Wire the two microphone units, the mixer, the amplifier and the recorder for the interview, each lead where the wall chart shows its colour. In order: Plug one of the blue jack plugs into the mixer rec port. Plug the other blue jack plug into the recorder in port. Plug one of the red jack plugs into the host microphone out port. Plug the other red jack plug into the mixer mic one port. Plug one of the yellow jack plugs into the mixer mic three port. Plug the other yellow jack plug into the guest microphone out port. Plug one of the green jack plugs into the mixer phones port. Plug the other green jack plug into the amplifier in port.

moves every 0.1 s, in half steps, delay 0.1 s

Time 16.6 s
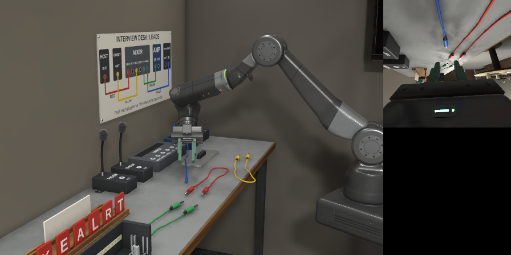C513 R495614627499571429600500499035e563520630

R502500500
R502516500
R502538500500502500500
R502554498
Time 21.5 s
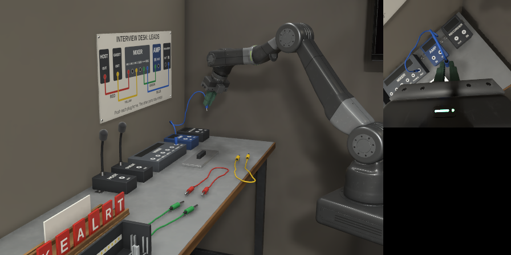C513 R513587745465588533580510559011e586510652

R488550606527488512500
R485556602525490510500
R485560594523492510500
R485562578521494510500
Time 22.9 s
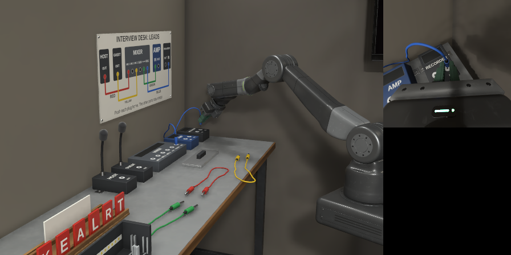C513 R508612781451570551572500569011e579539674

hold
R500498496
hold
hold
hold
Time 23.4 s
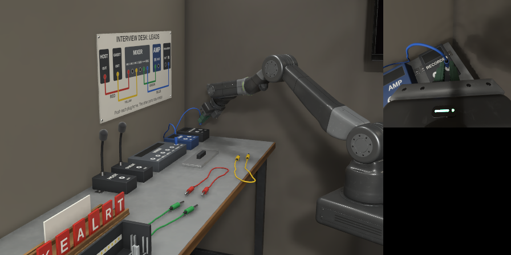C513 R507612781451570551572500569011e579539674

hold
R500500500
R500506500
R502510498
R502508498
R502508498
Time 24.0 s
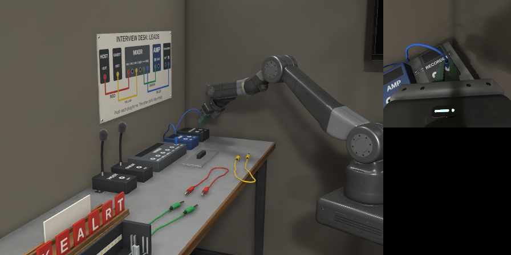C513 R507614781451570551572500569011e579539675

R500510498
R500510498
R500510498
R500514498
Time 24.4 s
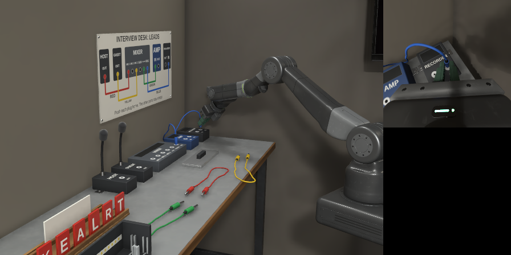C513 R507615781451570552572500569011e579540675

R500520498
R500522500
R500516500
R500520498
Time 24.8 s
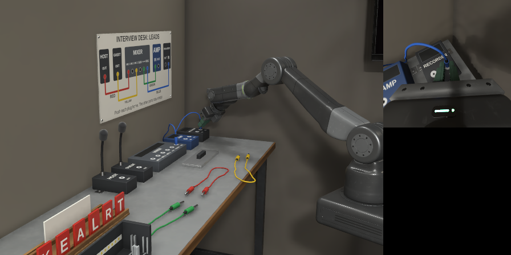C513 R508617781450570552572500569011e578541675

R500524498
R500526498
R500526498
hold
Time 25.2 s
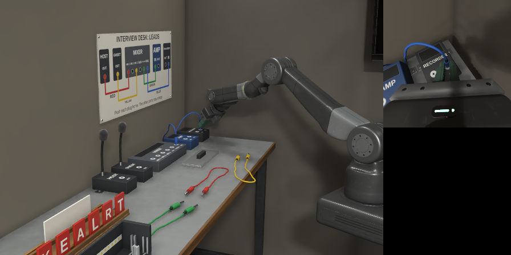C513 R508618781450569553572500569011e578541675

hold
R500504498
R502494498
R502492498
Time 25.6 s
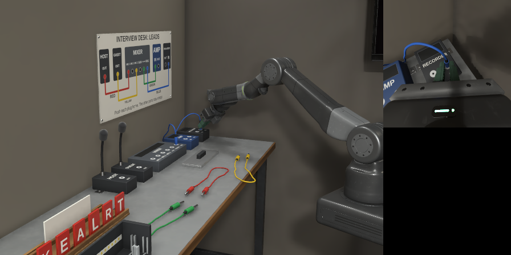C513 R508619781450570552572500569011e578542675

hold
hold
R502492498500500500516
hold
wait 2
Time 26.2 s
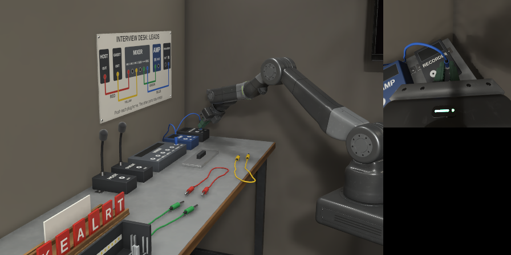C513 R508619781451571551572500569011e578541675

hold
R502500496
R509496487
R523486470
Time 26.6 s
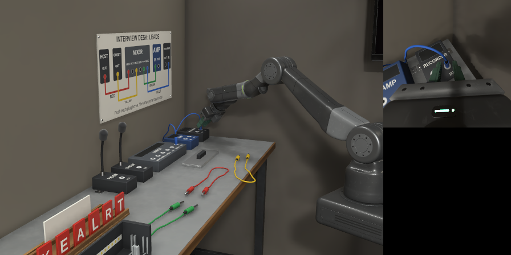C513 R508618780451570551572500569027e578541675

R533474445496502502500
R535466422488504505500
R527462403480504506500
R514464388473506509500
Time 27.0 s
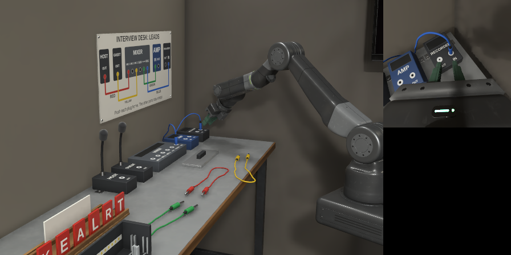C513 R515611767450572548573506568027e583527668

R503468381469508509508
R493470380465508507500
R487474377461510508500
R486478375458512506500
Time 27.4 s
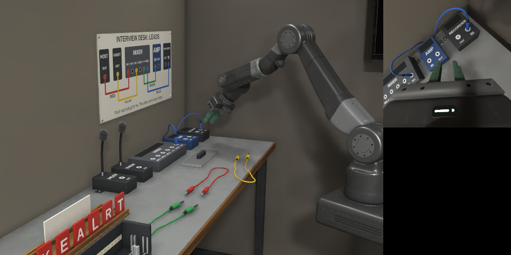C513 R515604741447578533576527559027e588512656

R486482373456512504500
R484486373454512504500
R484490373454514500500
R486492373454514498500
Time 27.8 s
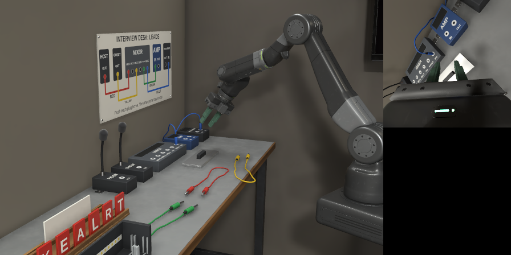C513 R511601713446584512580546539035e591503645

R486496371451514496500
R486498371451514492500
R484498373453514490500
R484500373453512488500
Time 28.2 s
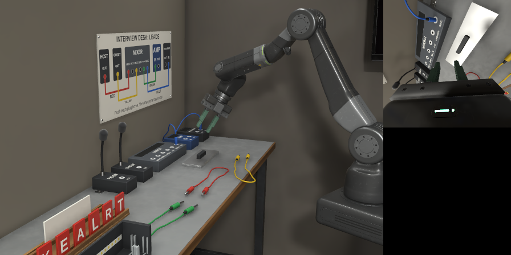C513 R508600685450586488585551511035e592499636

R486500373455512486500
R486502373456512484500
R486504373458512482500
R486506373462512479500
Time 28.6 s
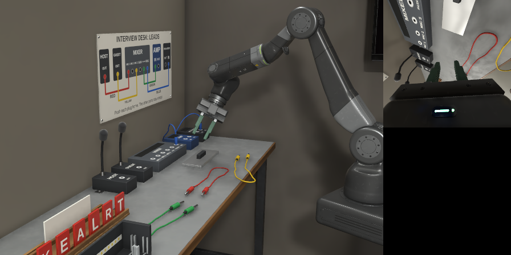C513 R505601657457583465590541487035e590498630

R486508375464510479500
R487510377466508479500
R487514379468508479500
R487518379472508479500
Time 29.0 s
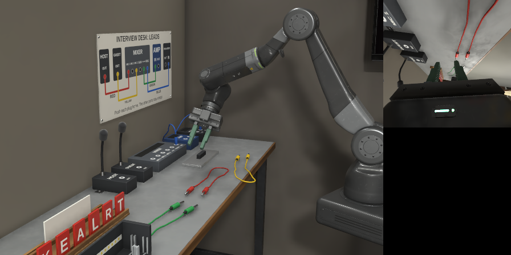C513 R501603630466578446594521471035e585499624

R488524389476506482500
R491530404481504486500
R496536432487504489500
R498536462491502495500
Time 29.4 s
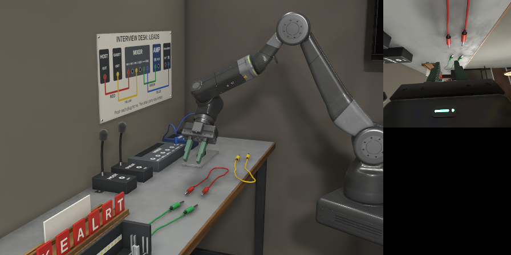C513 R499609607474572436594503465035e578502618

R501526484496500498500
R502510496
hold
R502498500500500500500
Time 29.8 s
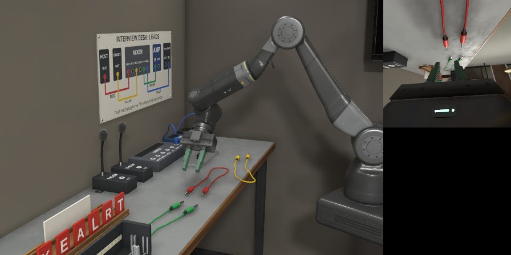C513 R498614603475571434593500464035e574505617

R502498500
R502512500
R504532500
R504548502
R502556502
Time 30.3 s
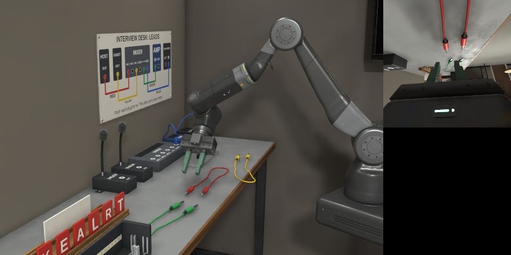C513 R498618603475571434593500464035e572507617

R502554500
R502540500
R504522500
R502508500
